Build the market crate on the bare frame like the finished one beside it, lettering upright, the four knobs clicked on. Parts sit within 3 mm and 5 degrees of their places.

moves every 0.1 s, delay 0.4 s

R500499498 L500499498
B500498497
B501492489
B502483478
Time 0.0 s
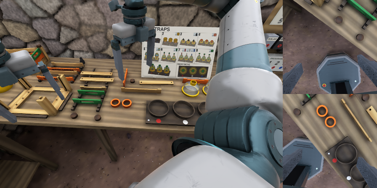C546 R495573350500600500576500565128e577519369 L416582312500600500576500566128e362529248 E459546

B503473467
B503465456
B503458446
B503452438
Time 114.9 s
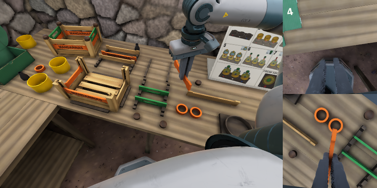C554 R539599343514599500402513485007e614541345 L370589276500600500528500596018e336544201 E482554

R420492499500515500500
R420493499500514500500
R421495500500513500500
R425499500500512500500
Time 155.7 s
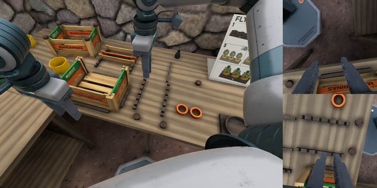C555 R513590340505600499473500404018e593528353 L445601300499600500404499528052e365513282 E482554

R578489504501501501500 L583519506e584513549
R578490503501500501500 L582520504e584515541
R576491503 L582519502e585515533
R574494503500500501500 L581520501
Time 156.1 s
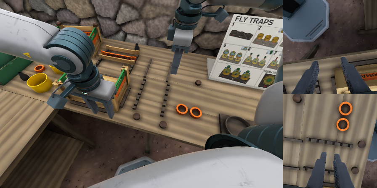C555 R539587342502600499472500404018e621532338 L472607303499600500404499528052e392514305 E482554

R564501502 L580521500
R551509501 L576524499
R532514500 L563529499
R517514500501500499500 L546532499
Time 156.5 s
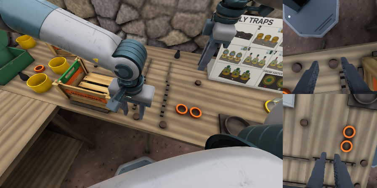C554 R565584344500600500472500404018e642539317 L499614305499600499404499528052e421518317 E482554

R506509500 L527529500
L512523500
L504513499
L500506499
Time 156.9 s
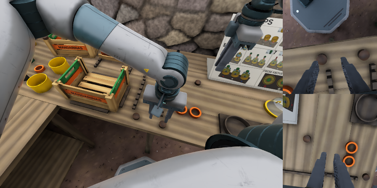C554 R578587344499600499472499404018e648544306 L520622305499600499404499528052e440524321 E482554

hold
hold
hold
hold
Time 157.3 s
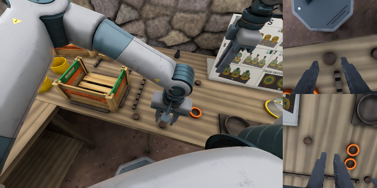C554 R580589345500600500472500404018e650545304 L525630305500600500404500528052e448530322 E482554

hold
hold
R497499498
hold
R497499498
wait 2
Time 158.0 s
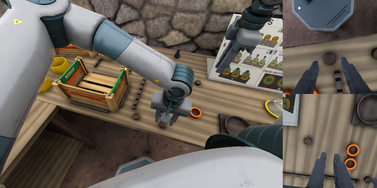C554 R580589345500600500472500404018e650545304 L525630305500600500404500528052e448531323 E482554

hold
L500507499
L500515499
L500523499
L500525499
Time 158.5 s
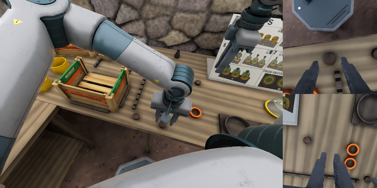C554 R579589344500600500472500404018e650545305 L525630305500600500404500528052e448531323 E482554

L499521499
L499515499
L499507499
hold
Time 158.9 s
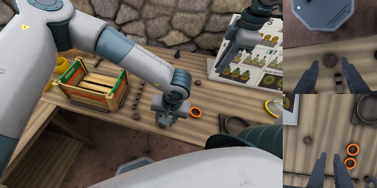C554 R579589344500600500472500404018e650545305 L525636305500600500404500528052e449535323 E482554

hold
L499499499500500500460
L499499499500500500460
L499499499500500500460
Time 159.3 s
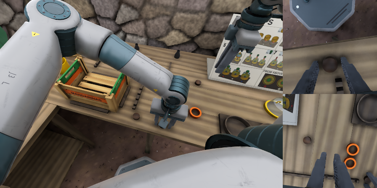C554 R579589344500600500472500404018e650545305 L525640305500600500404500528052e450538324 E482554

hold
hold
hold
L500489499
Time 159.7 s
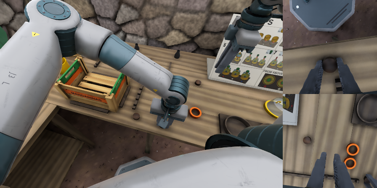C554 R579589344500600500472500404018e650545305 L525640305500600500404500528033e450538324 E482554

L499475499e496483498
L495453500e491468495
L489436502
L477428506
L464430510
L448441515
L435454518
